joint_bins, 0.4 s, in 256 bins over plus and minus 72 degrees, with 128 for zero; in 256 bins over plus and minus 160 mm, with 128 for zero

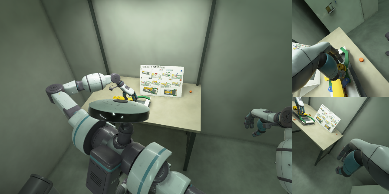R joints 121 93 -60 111 112 -84 -13, 528 -500 385, 0 0 -100, 81 59 0, 28, tips 22 33 153, 34 82 155, 9 82 154. L joints 131 86 -108 116 115 -58 -49, 566 387 104, 1 0 -100, -35 93 0, 34, tips 21 -30 153, 34 -83 154, 9 -86 154. Torso joints 421. Base. Camera -159 -375 1075, 58 46 -67, 58 -81 -6

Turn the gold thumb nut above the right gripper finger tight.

128 128 128 128 128 128 128 62 128 128 128 128 128 128 128 128 128 128 128 128 129 127 129 130 72 128 127 129 128 128 128 128 129 128 128 128 128 128
